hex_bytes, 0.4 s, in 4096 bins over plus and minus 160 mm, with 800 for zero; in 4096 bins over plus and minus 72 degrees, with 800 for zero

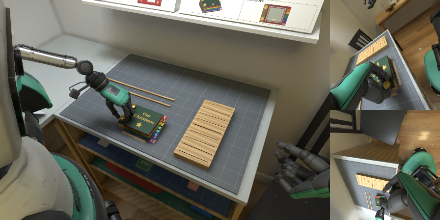R 239 429 278, -43 13 90, 9 99 -10, 6, tips 15 32 124, 15 63 126, 7 44 74, -10 40 66, -21 39 60. L -197 597 562, 0 100 0, -95 0 31, 20, tips 15 -30 124, 24 -65 125, 7 -65 125, -9 -40 66, -21 -39 60. Base. Camera 667, -4 71 70, 100 6 0

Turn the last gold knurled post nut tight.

800800800800800800EED8008008008008008008008008008008008008008008008007F6805806805C93FB080F78B7DA7F48317F37F382C7E88008007E180B8007D2800800800
